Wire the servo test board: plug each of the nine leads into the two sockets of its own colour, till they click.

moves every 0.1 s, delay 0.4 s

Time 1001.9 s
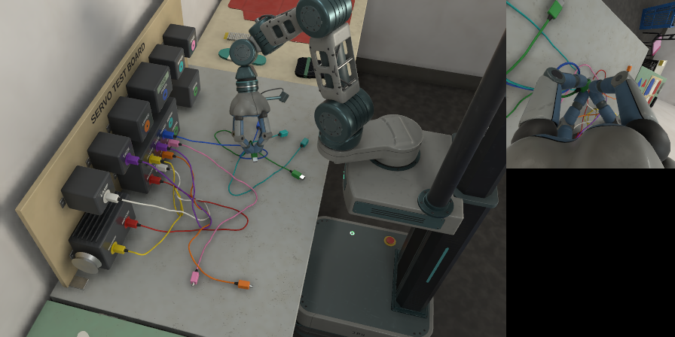C550 R500746474506583444432462437011t500478655i509500650m500509650r482500654e539648487

R480498517504533498500i469500472
R480499518501533499500
R481500519499533500500
R482502520497532502500
R483503519495532505500
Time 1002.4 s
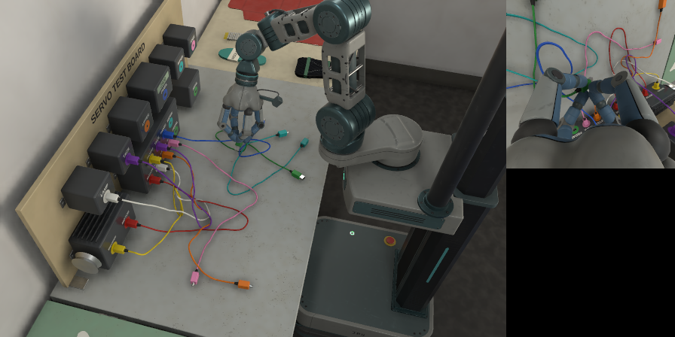C550 R489744482484591463405475479010t500479654i508500649m500508649r483500654e548644476

R485504519494531509500
R487505519494529513500
R489506517494528516500e503502500
R489507515495527518500e502505499
R490508513497526519500e501509501
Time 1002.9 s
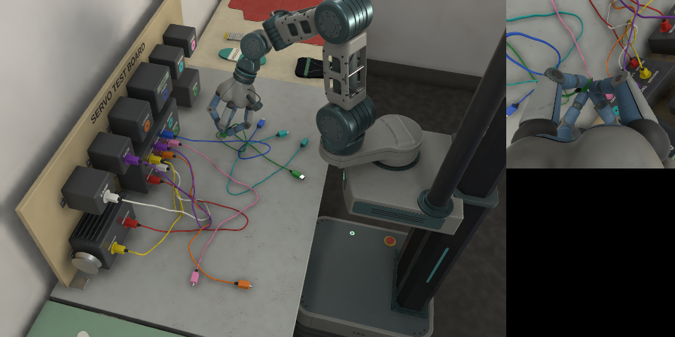C550 R478745494458587475414471543010t500479654i508500649m500508649r483500654e549644477

R490509513499525519500e498512505
R490510512500524519500
R487515511502520516500
R481521510502514511500
R476525508502508506500
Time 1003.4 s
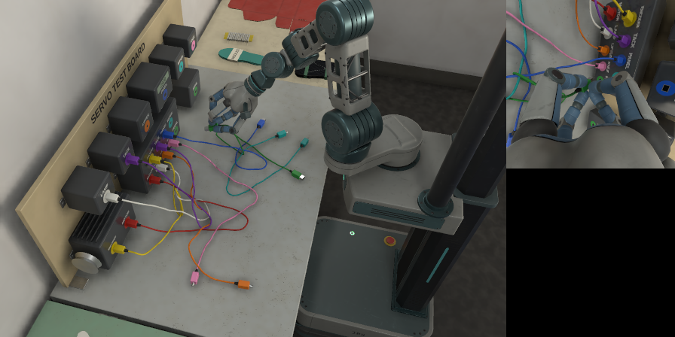C550 R472748502428570495452457576010t500479654i508500649m500508649r483500654e549647477

R474526507501503503500
R475523506
R478520505
R481514503e492518489
R484508503
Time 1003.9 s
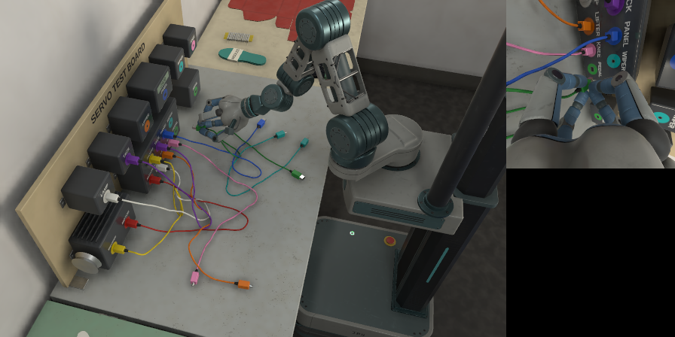C550 R461758509417553518485448584010t500479654i508500649m500508649r483500654e537659489

R490502501
Rt500530480i471500474m500471474r540500466
Rt500526485i476500481m500476481r535500474
Rt500521489i482500488m500482488r529500481
Rt500516492i489500493m500489493r522500487
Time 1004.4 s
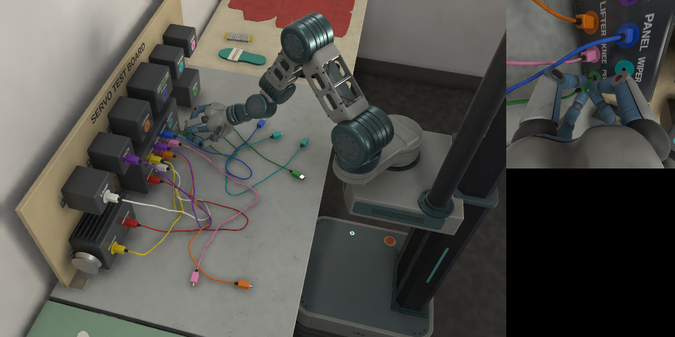C550 R451765511417553517485448584010t500479654i508500649m500508649r483500654e531667488

Rt500514494i491500495m500491495r519500489
hold
hold
hold
R498500501500501502500
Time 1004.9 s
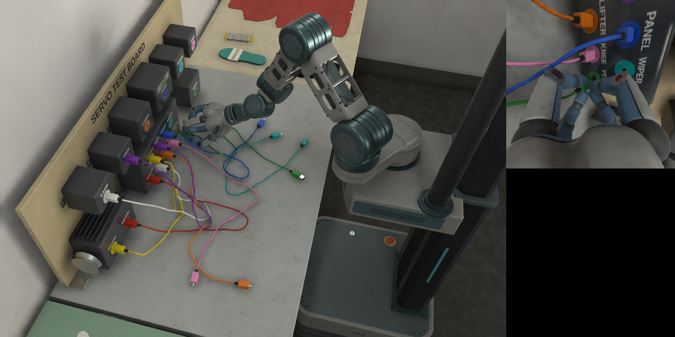C550 R451765511417553517485448584012t500478655i509500650m500509650r482500654e531667488

R497499501501502504500
R497500501
R497500501
R496499501
R496499501
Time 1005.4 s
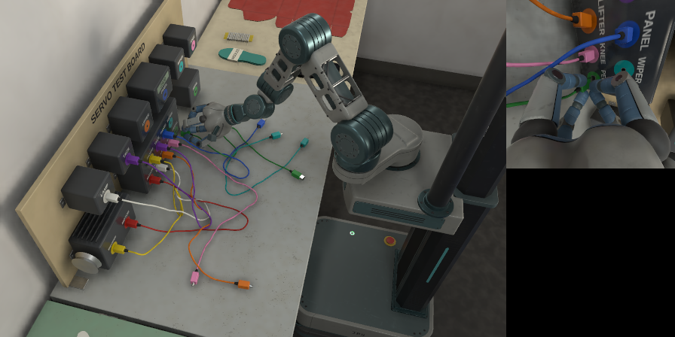C550 R451765512416551518486448584013t500478655i510500651m500509651r482500654e531667489

R496499501
R495500502
Rt500520490i484500489m500484489r525500484
Rt500523487i480500485m500480485r530500479
Rt500526485i475500481m500476481r535500475
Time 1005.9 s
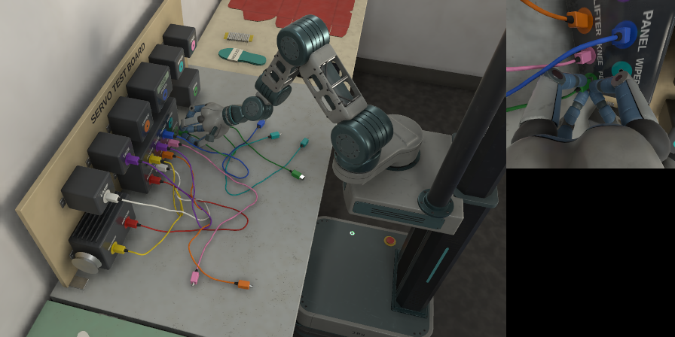C550 R449764512415550519488447584013t500478656i510500651m500509651r482500654e530668488

R498500501t500529482i472500477m500472477r539500470
Rt500533477i467500470m500467470r543500462
R497500501499500501500
R495500502
R494500502499500501500
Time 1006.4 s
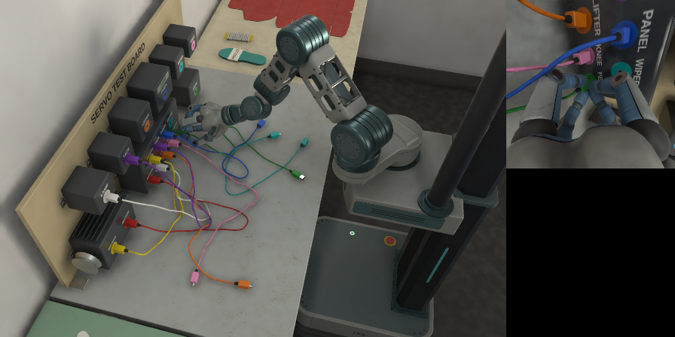C550 R448764512416550519488447584011t500479655i509500650m500509650r483500654e529668488

R494500502
R493500502
R492500502
R491499502
R490499503
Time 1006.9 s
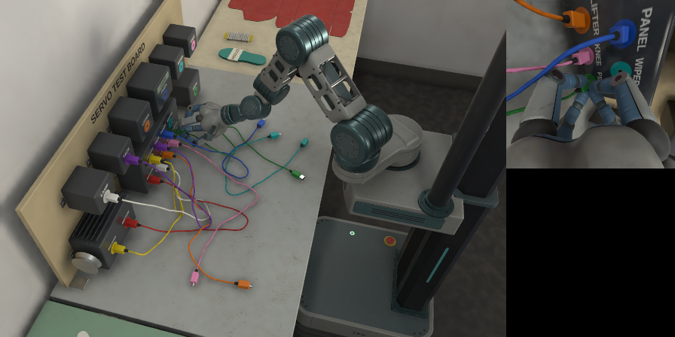C550 R448765512415550518488448585010t500479655i508500650m500508650r483500654e529669489

R489500503
R491500502
R490500503
R489500503
hold
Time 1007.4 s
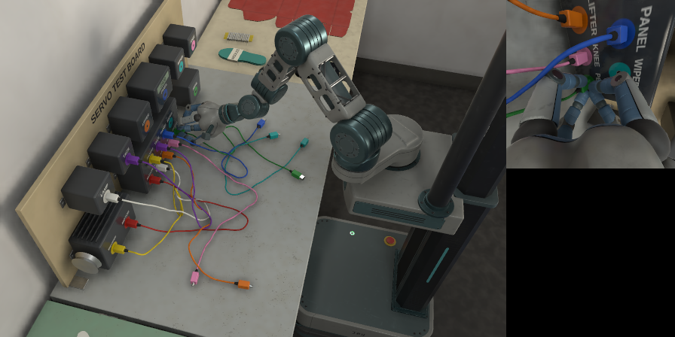C550 R447764513415550518488449585010t500479655i508500650m500508650r483500654e528669489

hold
R495500501501500501500
R499500500t500532479i469500472m500469472r541500465
R500500500t500523487i480500484m500480484r530500478
R500500500500501502500t500503498i504500500m500504500r505500496
R501501500501501503500t500489502i524500507m500524507r485500503
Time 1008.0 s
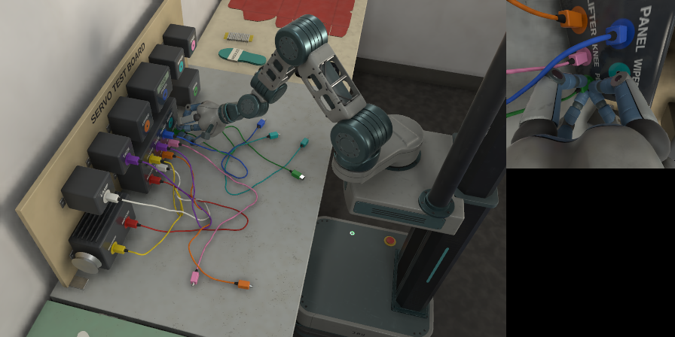C550 R446764513416551518487449585010t500479655i508500650m500508650r484500653e528668489

R501501499501501504500t500487503i525500507m500525507r481500504
R502502499501500505500t500487503r480500504
R502500499501500505500t500494501i515500504m500513503r490500502
R503499499501501504500t500499500i513500504m500511503r498500501
R507498498501501503500t500504500i506500503m500504502r505500500
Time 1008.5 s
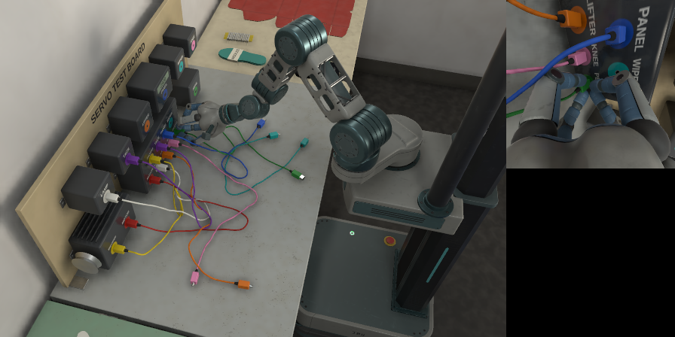C550 R447764513415549519489448584019t500476655i514500652m500514651r481500654e529669489

R515496495500500500500t500508497i492500497m500490497r512500496
R523493494500499496500t500518493i471500488m500471488r526500488
R529483493501500493500t500525487i460500477m500460478r537500479
R532478491501502490500t500499501i500500501m500500501r501500501
R529481491498509484500t500486506i521500509m500520509r481500509
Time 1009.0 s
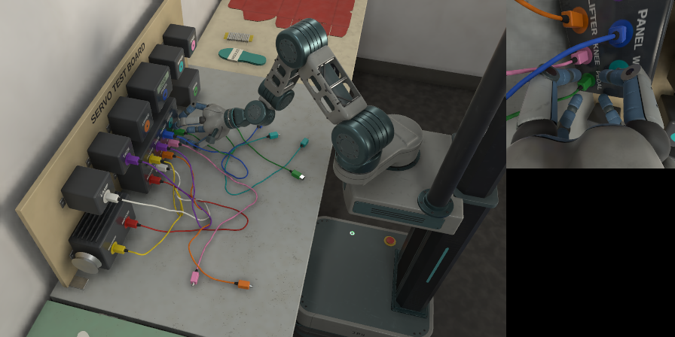C550 R449764512412542521494445584051t500465658i535500658m500535658r465500658e530672491

R522487494494518480500t500484508r479500510
R516489501492525480500m500513505
R514490504491527481500
R513492505489528482500i502500501
R512493504488528483500
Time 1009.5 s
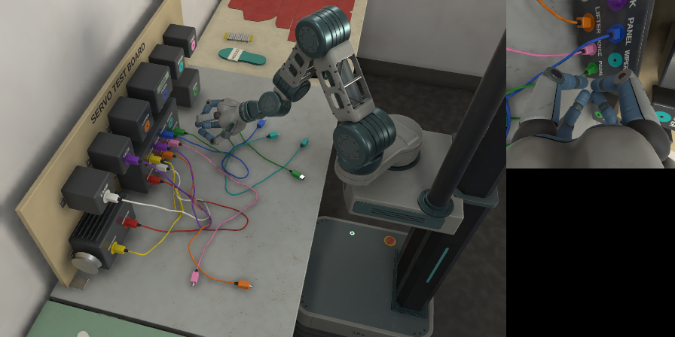C550 R465756507424559526490449585031t500473655i523500654m500523655r477500654e542652472

R514494504487528486500
R516496504487529489500
R517498503488530491500
R518498502490531494500
R520498502493532496500
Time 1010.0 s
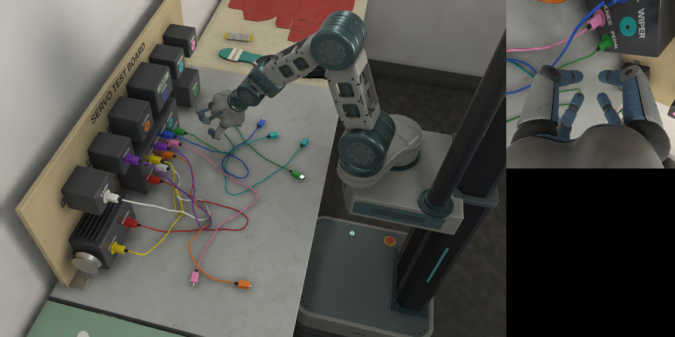C550 R473753509463585538519466592043t500469657i532500657m500531658r469500657e544649459

R522499501495532498500
R522500500498532499500
R523501499501532499500
R522502498504532498500
R520502498506531497500e488511493
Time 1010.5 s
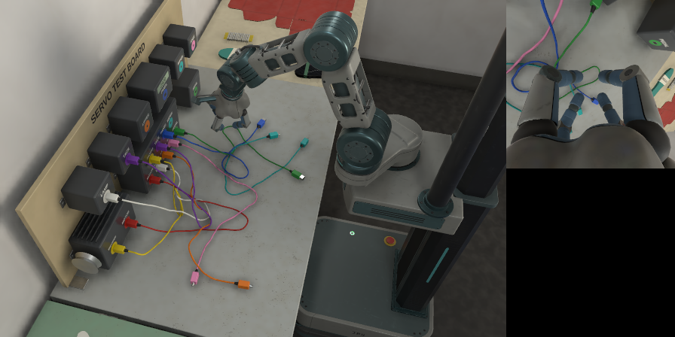C550 R485752510493594533564478574043t500469657i532500658m500531658r469500657e540650460

R519504497509531495500e481514494
R519505496510530493500e474517497
R517506497511529490500
R515507497512528488500
R514508497511527486500
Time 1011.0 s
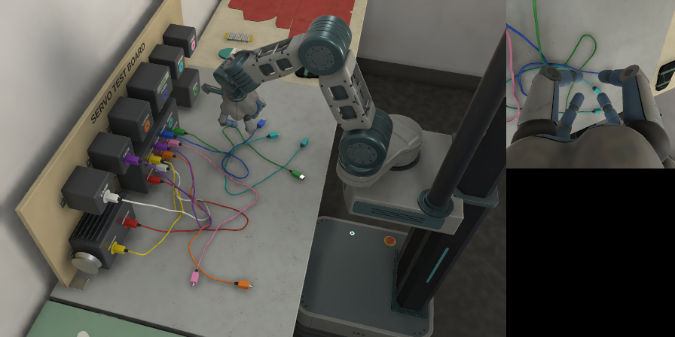C550 R497753509516592535593474524043t500469657i532500658m500531658r469500657e535653458

R513508498509525485500
R511507499507522486500
R509506499505519488500
R507505500503514491500e473518520
R505504501501510493500e482511518
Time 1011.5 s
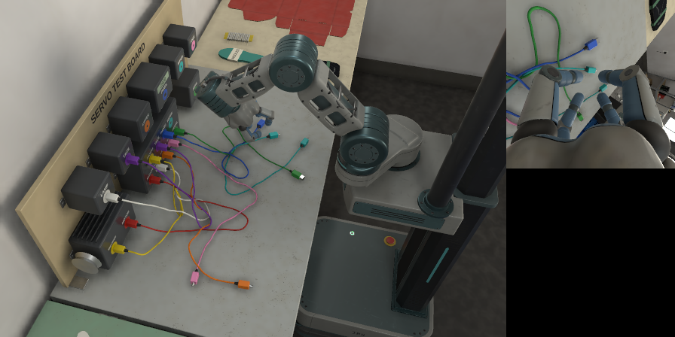C550 R506755507549580536587458474043t500469657i532500658m500531658r469500657e520664459

R503502501500505496500e490505512
R501501500500502499500
hold
hold
R504506508500499499500
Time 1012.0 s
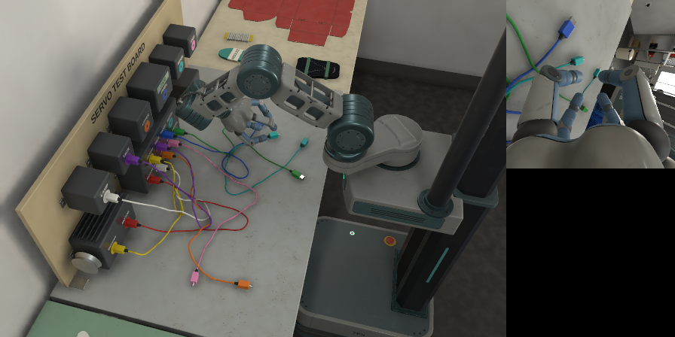C550 R511758507573565522564446445043t500469657i532500658m500531658r469500657e503676469

R509513516500497498500
R512518520500496497500
R511519520501497498500
R508517515501498499500
R506514509500498500500
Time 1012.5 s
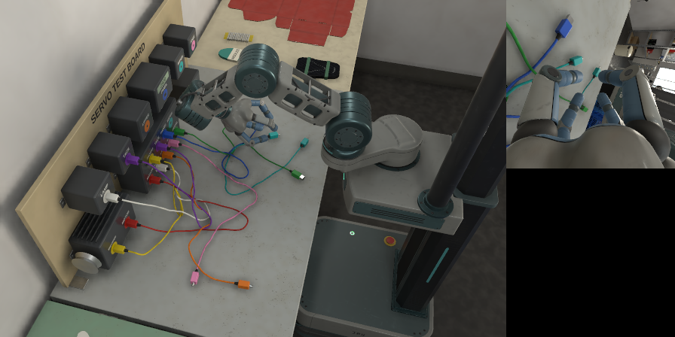C550 R511759508574564522563446445043t500469657i532500658m500531658r469500657e503676470

R504513504
R502512502
R501507501
hold
R500500500500500500500
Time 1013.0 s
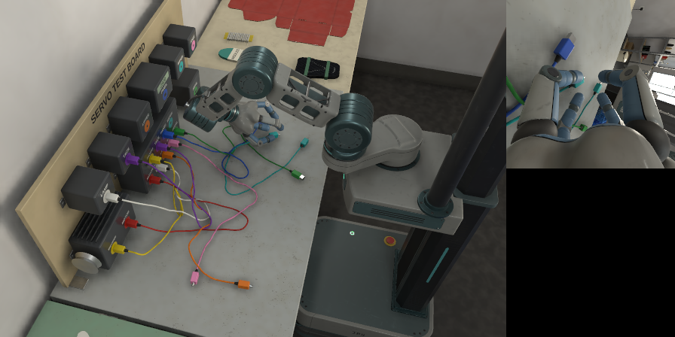C550 R517768516575561525564444447043t500469657i532500658m500531658r469500657e502681474

hold
hold
R499499500500499499500
R499500500500498499500
R498500500501497499500
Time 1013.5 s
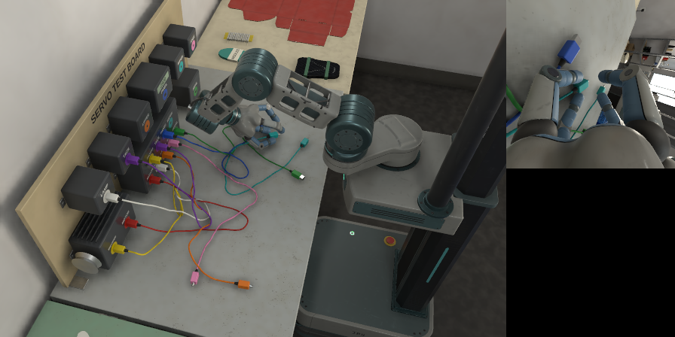C550 R517771517575561526564444448043t500469657i532500658m500531658r469500657e502683474

R498500499501497499500t500505500i495500500m500495500r505500500
R498502499
R498504499500500499500t500502500i498500500m500498500r502500500
Rt500507497i489500496m500488496r511500496
Rt500501500i499500500m500499500r501500500
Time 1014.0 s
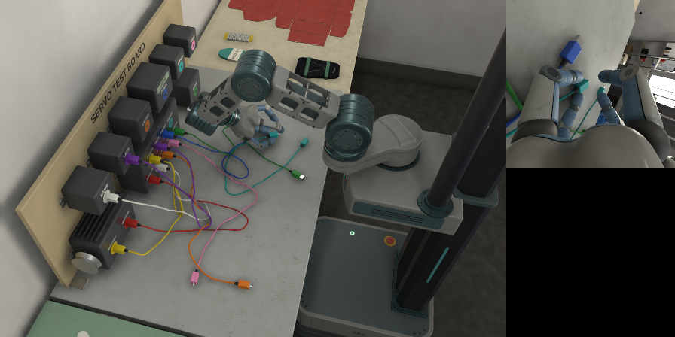C550 R517771517575560528565443449043t500469657i532500658m500531658r469500657e501683474

R500500500t500504499i493500498m500493498r506500498
Rt500511495i483500492m500483492r518500492
Rt500517491i475500486m500475486r525500486
Ri480500488m500480488r523500487
Rt500514493i489500494m500489494
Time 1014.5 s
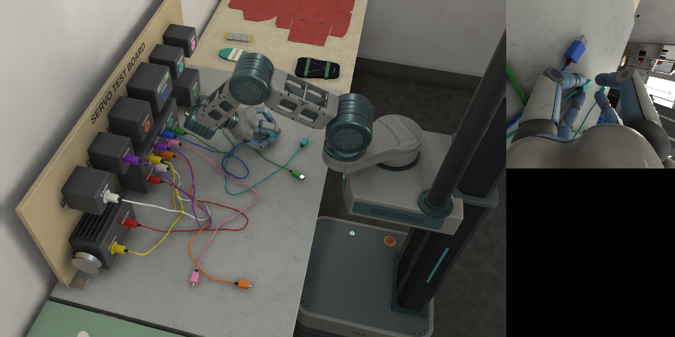C550 R516772516575559529565443450027t500476656i523500656m500522656r477500656e500685473

hold
hold
R500494500r521500488
R499487500
R497480499
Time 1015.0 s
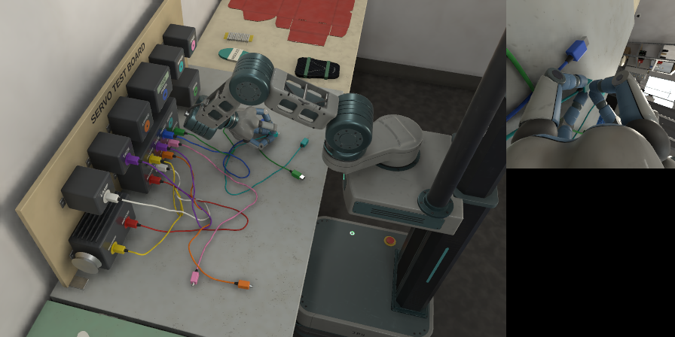C550 R516772516575559529565443450011t500479655i510500650m500509650r481500655e500685473

R494477498
R494477497
R495480498t500518491i485500490m500485490r526500484e500488502
R497488499t500521489i480500486m500480486r531500480e500491503
Rt500516492i487500491m500487491r525500485
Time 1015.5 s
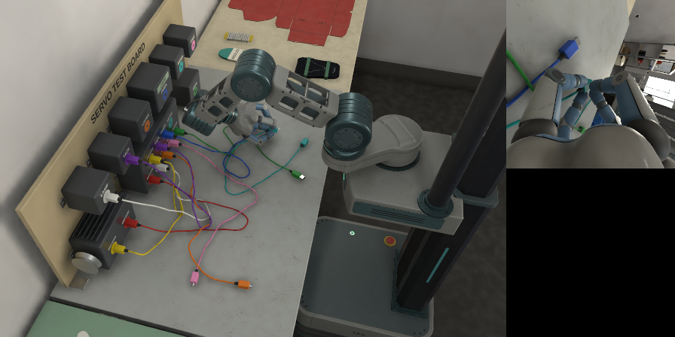C550 R515764516575559529565443450011t500479655i510500651m500509651r481500655e501681473

Rt500514494i490500494m500491494r521500488
hold
R500499500500499500500i490500494
R497492499499494501500
R494483497499489503500
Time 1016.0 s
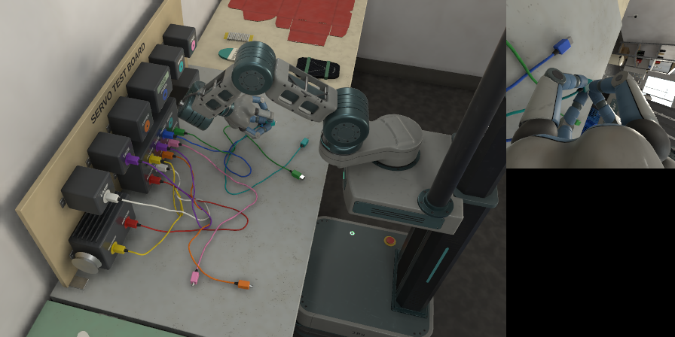C550 R513759515575559529565443450010t500479655i510500650m500509650r481500655e501677473

R491476495498483505500
R488474495496477507500
R486477495493474508500
R485482496491472509500t500516491i487500492m500488492r524500486
R485487497489471510500t500520489i483500488m500483488r529500482
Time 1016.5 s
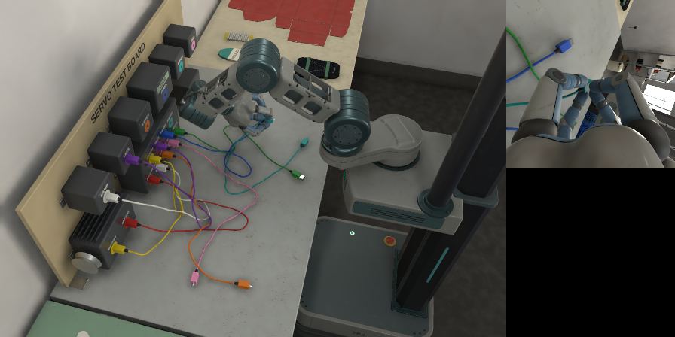C550 R510753515567563539574445461011t500479655i510500651m500509651r481500655e506670468

R485490496488471509500t500523486i478500483m500478483r533500477
R483491496488471507500t500526483i474500479m500474479r537500472
R481492496488471505500t500529481i471500475m500471475r541500467
R481494496490470503500t500531478i467500470m500468470r544500461
R480495496492469502500
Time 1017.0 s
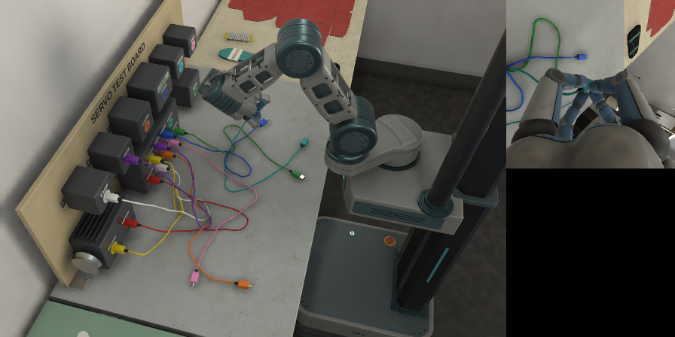C550 R502744513531579552589457513010t500480655i509500650m500508650r481500655e529651460

R479495494495469501500r544500462
R479496494497468500500
R479496492500468500500
R479496492503469501500
R480496491506469503500
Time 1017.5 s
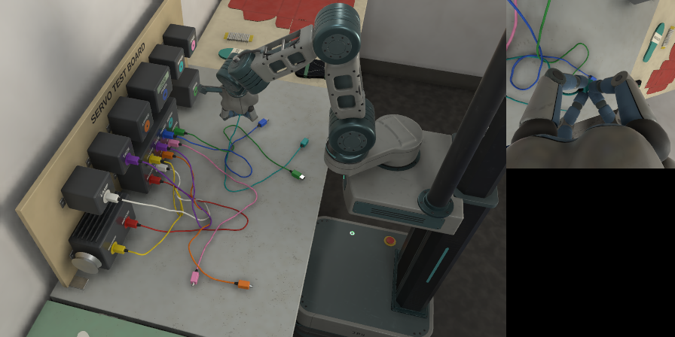C550 R490741510498588547568467565008t500480654i509500650m500508650r482500654e545645461

R482495491508470506500
R484494491510471509500
R486495491511473511500
R489496492510477511500e515500493
R491497494508481511500e508500484
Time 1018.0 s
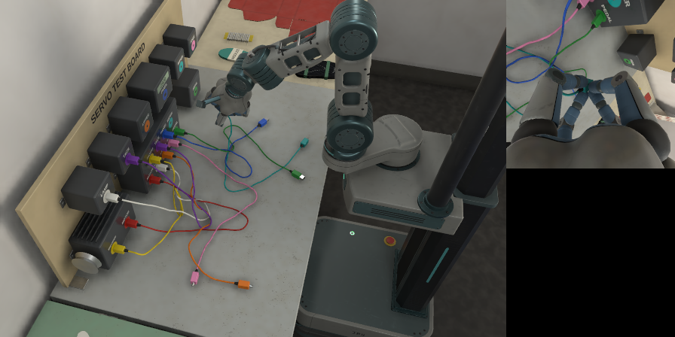C550 R478739506469584544523462589008t500480654i509500650m500508650r482500654e554643462

R492497494507483511500e502500482
R491498495506482512500e495501490
R489499496506480514500e487503505
R483505500505483513500e476508523
R477514504503488510500e467514536
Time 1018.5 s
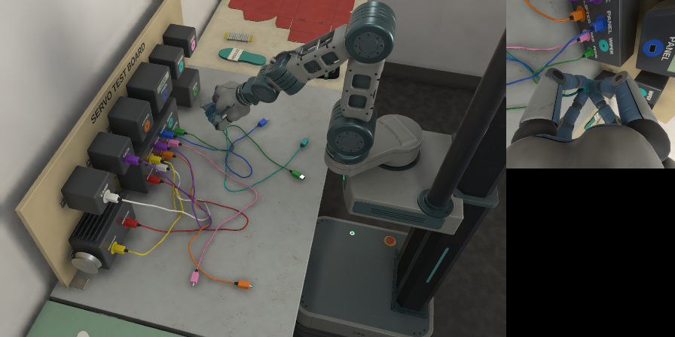C550 R471737502439569539497449586008t500480654i509500650m500508650r481500654e560643458

R473522507502493506500e464518535
R474525507e466521527
R477523505500499501500e472520518
R479519505e477517513
R482513505e481511510
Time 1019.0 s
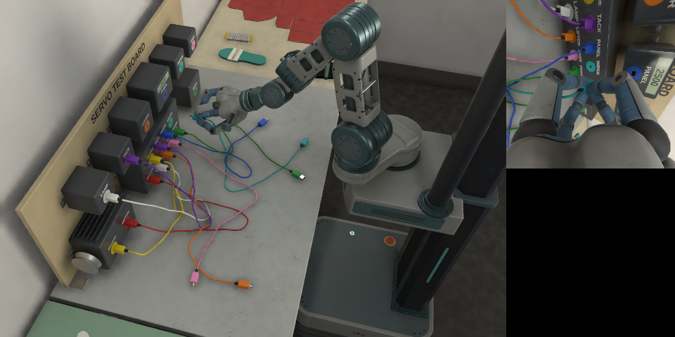C550 R460741502417551524485439578008t500480654i509500650m500508650r482500654e547648467

R485507504e487507505
R491503502t500528482i472500476m500472476r540500468
Rt500523486i477500482m500478482r535500475
Rt500518490i484500489m500484489r528500482
Rt500513494i491500494m500491494r521500488
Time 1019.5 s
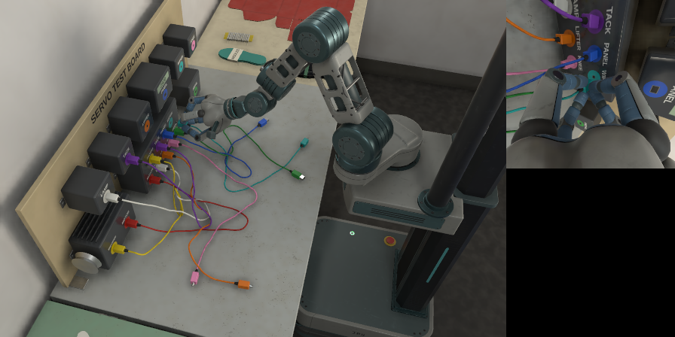C550 R451749504417550524485438577008t500480654i509500650m500508650r482500654e537654473

Rm500491495
R498500500500500501500
R496500501500500502500
R496500502
R496500502
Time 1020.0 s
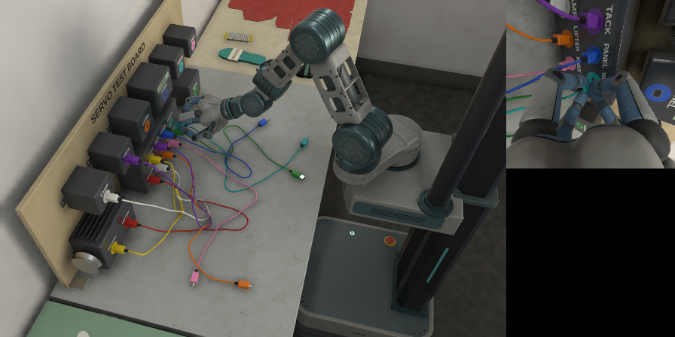C550 R449750505417550524485439577011t500479655i510500651m500509650r481500655e536655474

R496499501
R496499501t500516492i488500493m500488492r523500487
R495499501t500520489i483500488m500483488r528500482
R494499502t500523486i478500483m500478483r533500477
Rt500526483i474500479m500475479r537500472
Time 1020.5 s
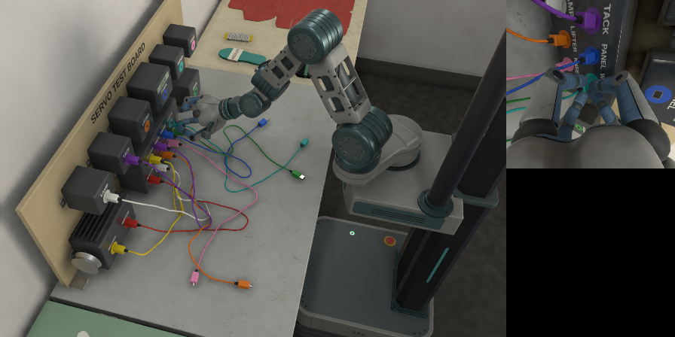C550 R448750505416549524486438577011t500479655i510500651m500509651r481500655e534656475

Rt500529481i470500475m500471475r541500467
Rt500531479i467500470m500468470r545500461
hold
hold
Rm500469471
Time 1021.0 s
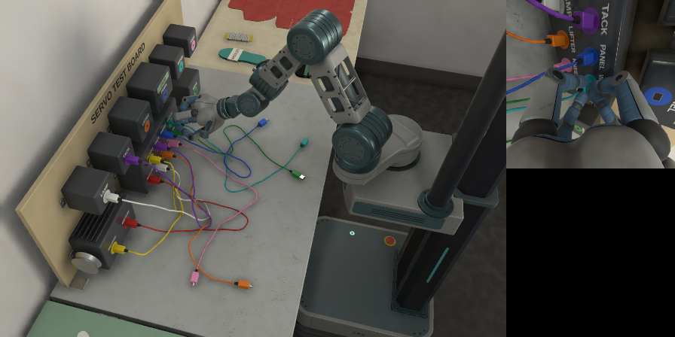C550 R447750505416549523486439578009t500480654i509500650m500508650r481500655e534656474

hold
hold
hold
hold
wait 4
R494500501
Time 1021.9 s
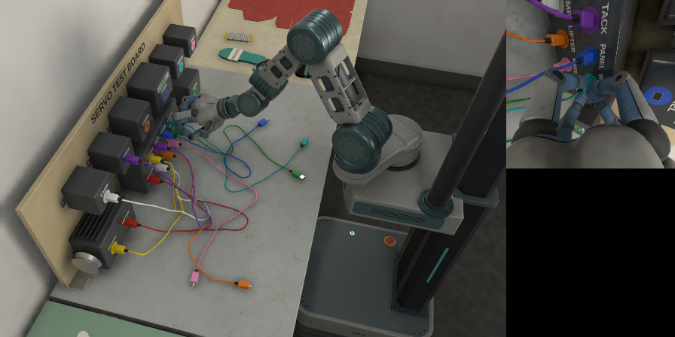C550 R447749505416549524486439578008t500481654i509500650m500507650r481500655e534656474

R492500501
R491499502
R490499502
R492499502
R491499502
hold
R491499502
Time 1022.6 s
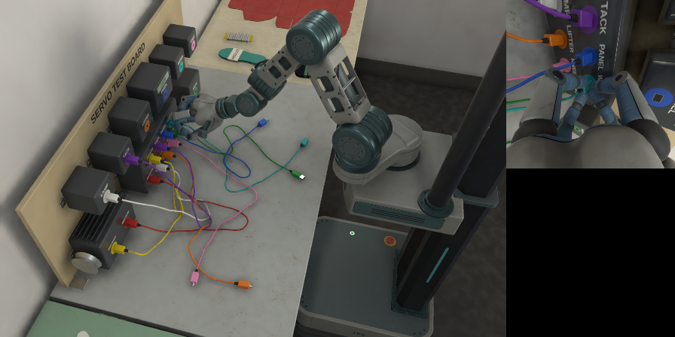C550 R445750506416549524486439578008t500481654i509500650m500507650r481500655e533657474

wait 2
R495499501500500501500t500529481i470500474m500471474r542500465
R499500500t500522487i477500482m500478482r533500476
R500500500t500508497i492500495m500492495r512500494
R500500500500500502500t500499500i501500500m500501500r499500500
R501501500501500504500t500497500i503500500m500503500r497500500
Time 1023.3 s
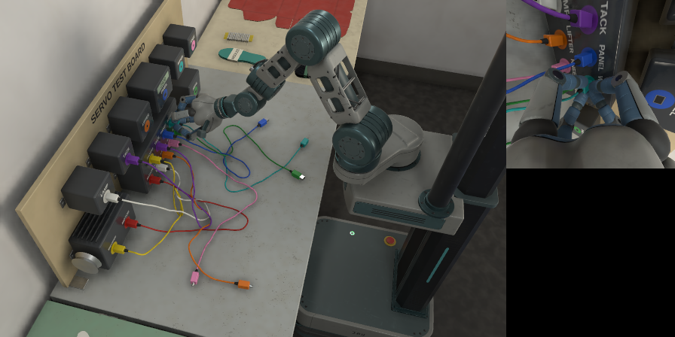C550 R445750506417550524485439578008t500481654i509500650m500507650r481500655e533657474

R501502500501500505500t500496500i504500500m500504500r496500500
R502502499501500504500t500488502i514500504m500516504r489500501
R503501499501500504500t500485502i517500505m500519505r487500501
R506500498501500504500t500489502i516500505m500518505r490500502
R510500498501500503500t500499501i508500503m500508503r499500501
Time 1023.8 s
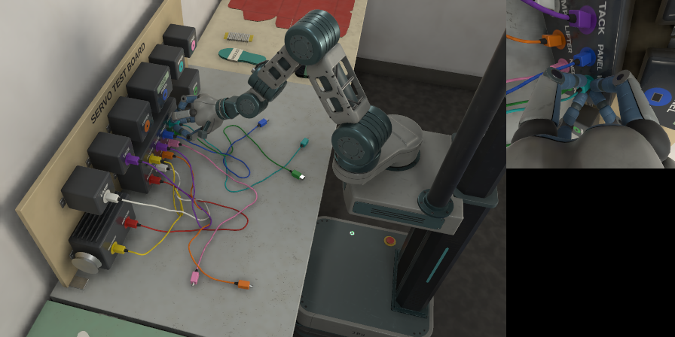C550 R445750506414546524489437577016t500477655i513500651m500512651r477500655e532658476

R515497496500500500500t500503501i504500502m500503502
R521492495499500497500t500504500m500501501
R527485493498499494500m500501501
R531480492498498491500
R529484493497491486500t500501500
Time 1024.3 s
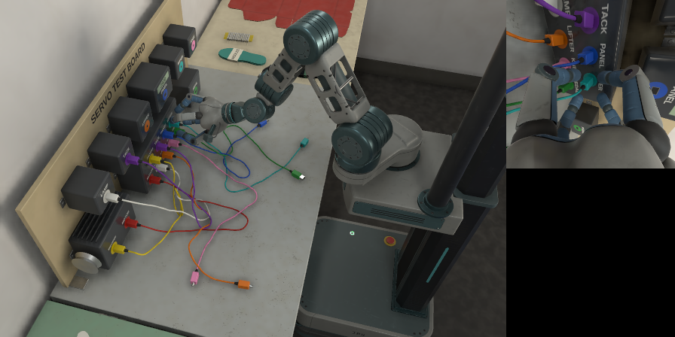C550 R450749505412541525492436576046t500466657i530500657m500530656r467500657e534658478

R525492493497483482500
R519499495498478479500
R515503495499476479500
R513505494501475479500
R512507494502475479500
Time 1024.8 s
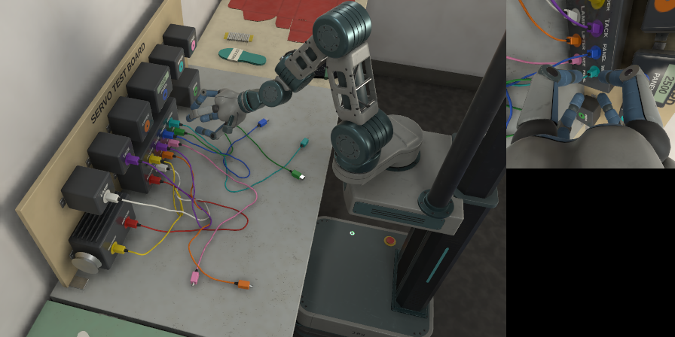C550 R463743500419556516475441577044t500468657i531500657m500531657r469500657e547649470

R513507493504475480500
R514507492506474482500
R516506492507473484500e490505500
R517506490507472487500
R520505489507471490500
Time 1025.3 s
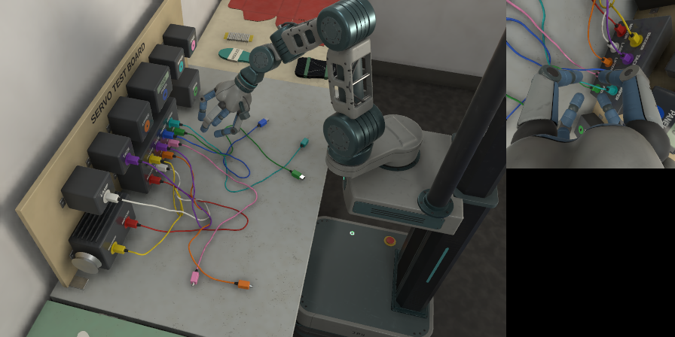C550 R472745496445582486426460554044t500468657i531500657m500531657r469500657e549646472

R521504490507471493500
R522503491505470496500
R523502489503469498500
R524502491500469499500
R524502492498469500500
